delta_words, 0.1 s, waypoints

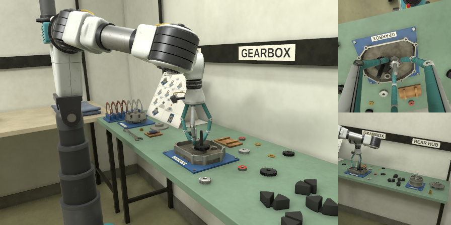R 84 351 1039, 0 100 3, 24 -3 97, 42, tips 0 -27 199, 24 14 200, -24 14 199. Base. Camera 416, -1 22 97, 100 6 0

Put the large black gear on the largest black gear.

R right 1 up 15 close 1t500501500i500500500m499499500 B500500500
